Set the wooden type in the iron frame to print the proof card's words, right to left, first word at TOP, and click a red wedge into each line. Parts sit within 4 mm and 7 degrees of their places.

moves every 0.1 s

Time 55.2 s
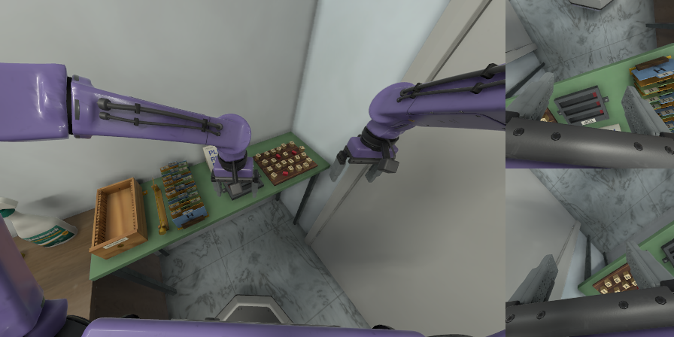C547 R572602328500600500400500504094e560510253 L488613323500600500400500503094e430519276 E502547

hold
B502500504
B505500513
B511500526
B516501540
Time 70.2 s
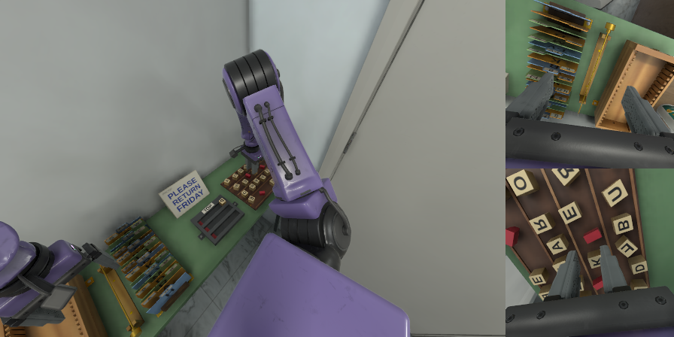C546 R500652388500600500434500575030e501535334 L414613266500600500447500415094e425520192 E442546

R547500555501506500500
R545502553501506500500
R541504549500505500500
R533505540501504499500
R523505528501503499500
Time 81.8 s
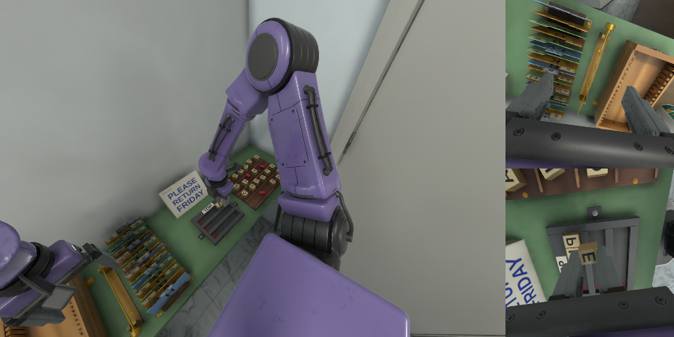C546 R471651343501600501581500442023e510524326 L414613266500600500447500415094e425520192 E442546

R465508489499507501500
R478506493
R489503496
hold
hold
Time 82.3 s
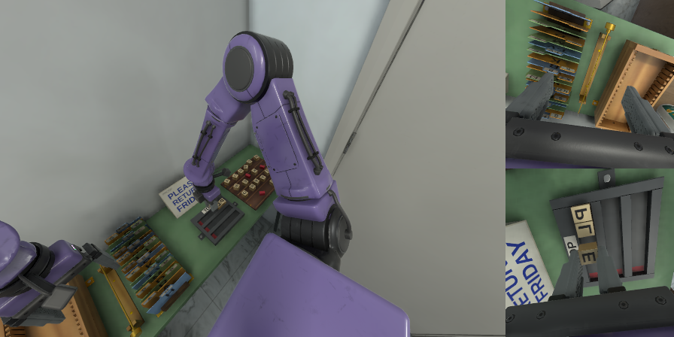C546 R460653339500600500577500436023e502527325 L414613266500600500447500415094e425520192 E442546

hold
R500505500
R500510500
R500515500
R500516501
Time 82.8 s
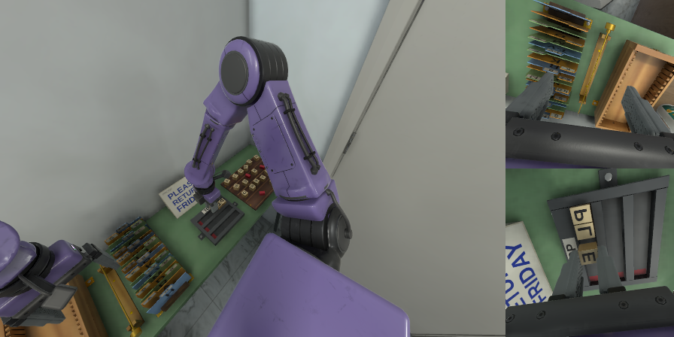C546 R460656339500600500577500436023e500528326 L414613266500600500447500415094e425520192 E442546

R501515501501501500500
R502512502
R503509503
R503506504500500500500
R503504504
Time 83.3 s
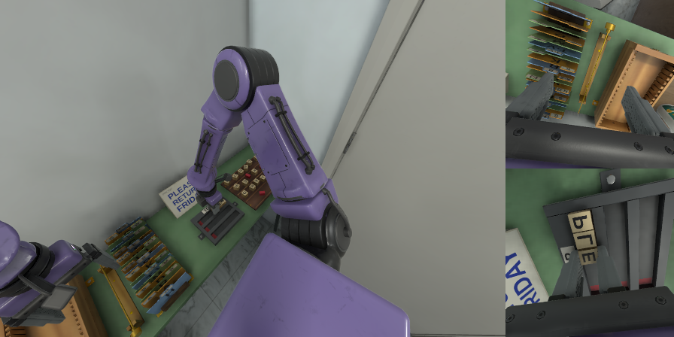C546 R460661341500600500577500436023e497531327 L414613266500600500447500415094e425520192 E442546

R502502503500500500510
R501501501500500500507
hold
R500496499
R500491500
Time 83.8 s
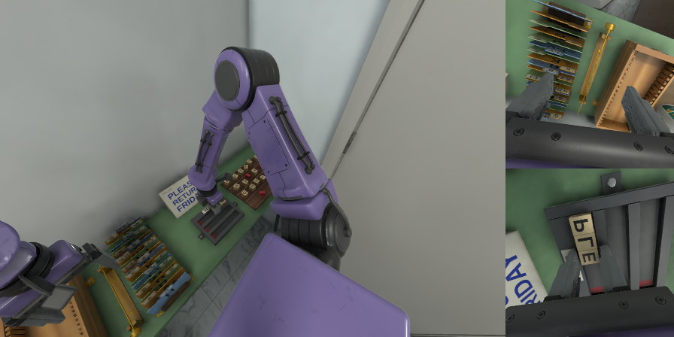C546 R461660341500600500577500436030e498531328 L414613266500600500447500415094e425520192 E442546

R502485506500498500500
R504481514500496500500
R507481529500493500500
R510484543500490500500
R513489555500488500500
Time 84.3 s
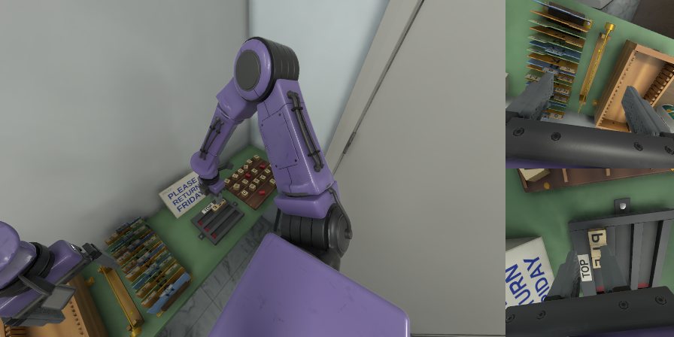C546 R463654351500600500581500442030e506529331 L414613266500600500447500415094e425520193 E442546

R516493561500487500500
R516498562500486500500
R516502558500486500500
R512505547501489499500
R509506533501492499500
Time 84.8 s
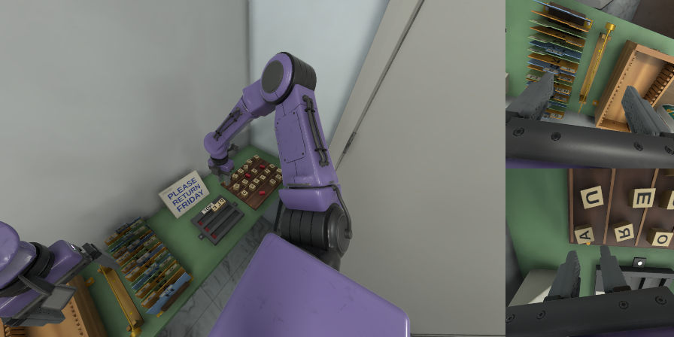C546 R469654373500600500591500458030e518537342 L414613266500600500447500415094e425520192 E442546

R505504519
hold
hold
hold
hold
R500505499500499500500
